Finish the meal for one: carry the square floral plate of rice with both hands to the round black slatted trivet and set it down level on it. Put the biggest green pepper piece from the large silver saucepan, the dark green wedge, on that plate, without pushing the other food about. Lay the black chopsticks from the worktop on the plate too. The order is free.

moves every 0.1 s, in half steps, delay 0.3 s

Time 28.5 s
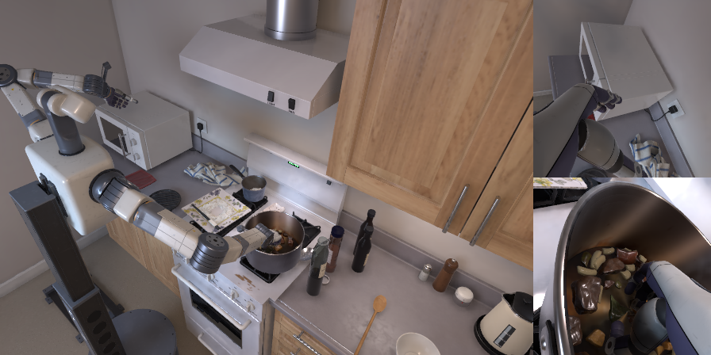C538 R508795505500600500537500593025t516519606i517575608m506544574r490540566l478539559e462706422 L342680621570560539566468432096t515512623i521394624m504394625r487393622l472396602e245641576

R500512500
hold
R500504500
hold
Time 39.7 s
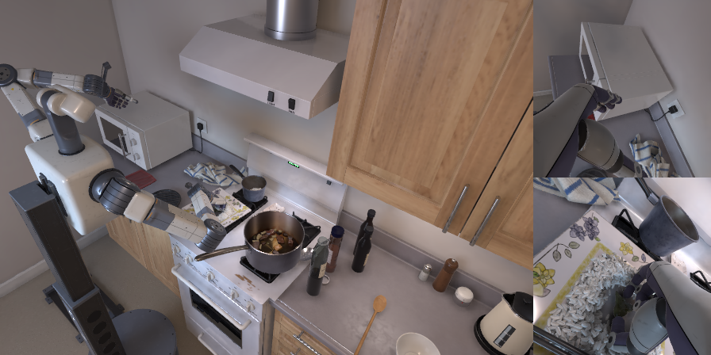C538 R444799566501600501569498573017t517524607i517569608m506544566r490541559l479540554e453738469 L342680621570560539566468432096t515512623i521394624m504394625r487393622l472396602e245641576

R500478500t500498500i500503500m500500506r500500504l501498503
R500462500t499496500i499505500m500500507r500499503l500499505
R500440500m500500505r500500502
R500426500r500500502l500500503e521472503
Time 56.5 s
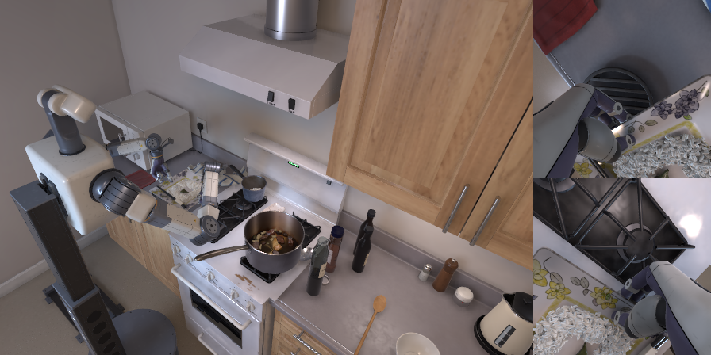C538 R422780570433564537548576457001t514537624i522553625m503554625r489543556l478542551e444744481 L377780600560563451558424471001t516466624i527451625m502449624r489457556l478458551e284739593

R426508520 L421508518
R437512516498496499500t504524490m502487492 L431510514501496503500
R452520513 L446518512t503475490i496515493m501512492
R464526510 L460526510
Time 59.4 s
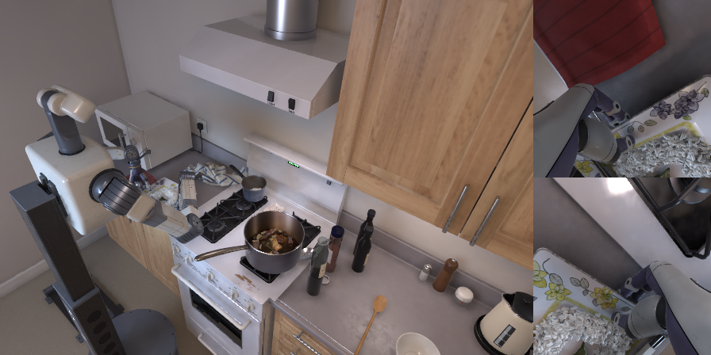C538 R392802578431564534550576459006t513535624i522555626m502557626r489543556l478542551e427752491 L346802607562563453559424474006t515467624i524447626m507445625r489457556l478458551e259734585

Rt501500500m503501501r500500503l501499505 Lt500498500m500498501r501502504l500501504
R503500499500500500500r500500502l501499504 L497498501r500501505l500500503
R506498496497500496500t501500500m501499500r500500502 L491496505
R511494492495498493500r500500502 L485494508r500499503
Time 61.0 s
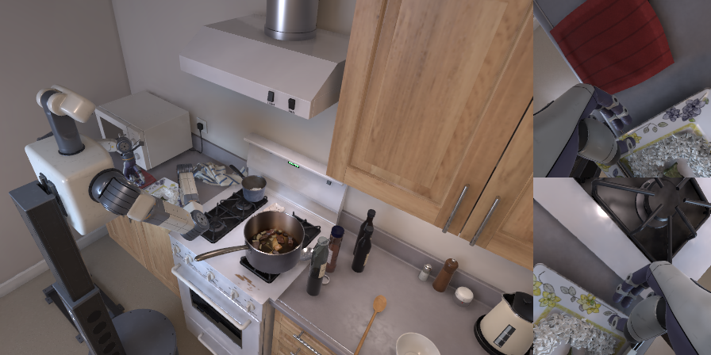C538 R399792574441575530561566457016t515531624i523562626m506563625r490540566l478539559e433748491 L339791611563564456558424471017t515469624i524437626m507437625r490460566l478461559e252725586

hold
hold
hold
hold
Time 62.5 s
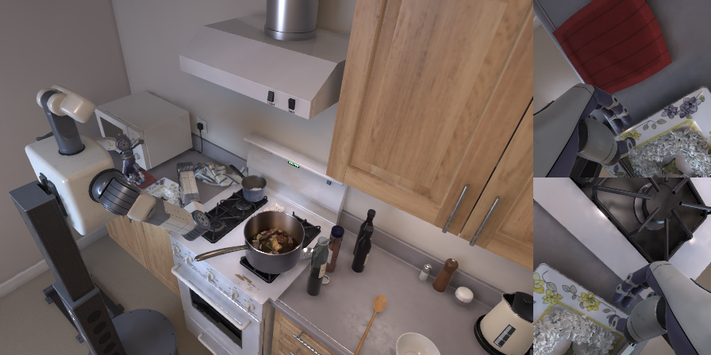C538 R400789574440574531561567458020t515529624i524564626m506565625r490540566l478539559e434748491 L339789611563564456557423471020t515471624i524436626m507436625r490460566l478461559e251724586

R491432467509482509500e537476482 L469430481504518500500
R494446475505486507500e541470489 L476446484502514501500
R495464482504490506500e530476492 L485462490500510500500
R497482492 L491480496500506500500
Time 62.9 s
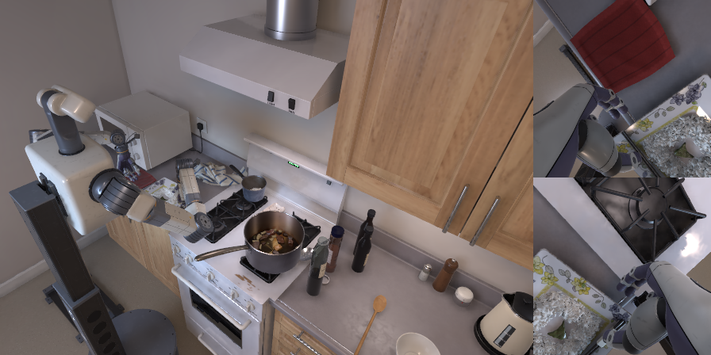C538 R398778568434570528561572467059t515510624i524584626m506584625r490540566l478539559e438747487 L333778608558566452554425463059t515490624i524416626m507416626r490460566l478461559e245714586

hold
hold
hold
R500500500
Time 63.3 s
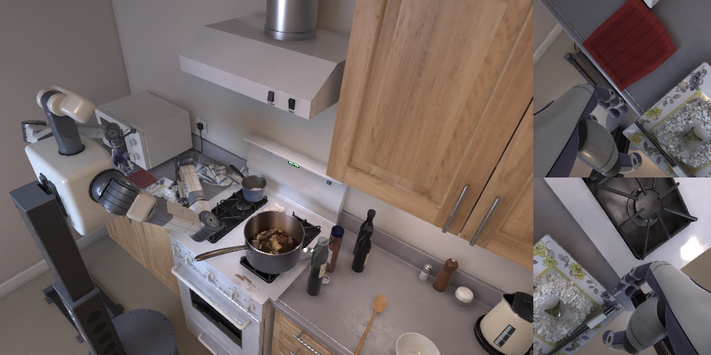C538 R397770564430566526561575473060t515509624i524584626m506584625r490540566l478539559e444742485 L330770605554566449552425458060t515491624i524416626m507415626r490460566l478461559e241705587

hold
hold
hold
hold
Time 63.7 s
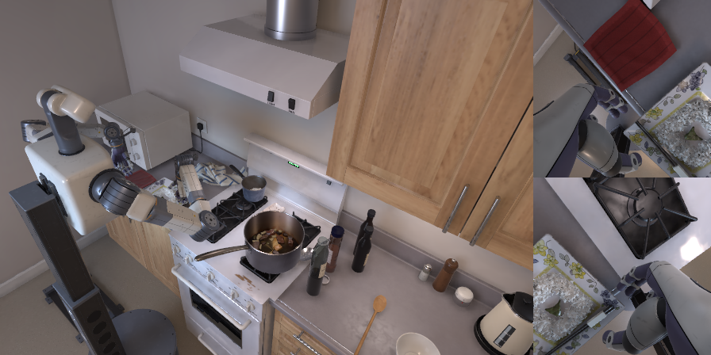C538 R397769564430566525561575473060t515509624i524584626m506584625r490540566l478539559e444742485 L329770605554566449552425458060t515491624i524416626m507415626r490460566l478461559e241704587

hold
hold
hold
hold
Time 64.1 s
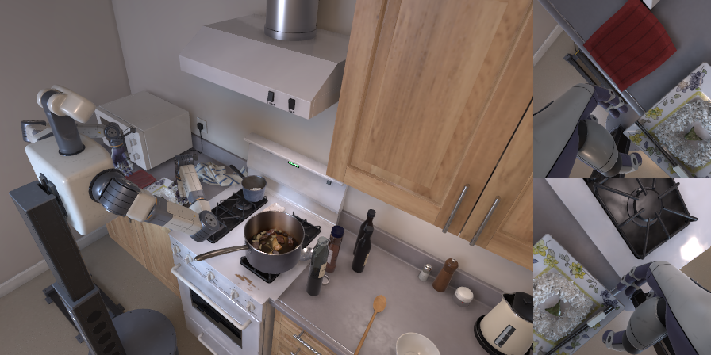C538 R397769564429566525561575473060t515509624i524584626m506584625r490540566l478539559e444742485 L330770605554566449552425458060t515491624i524416626m507415626r490460566l478461559e241705587

done
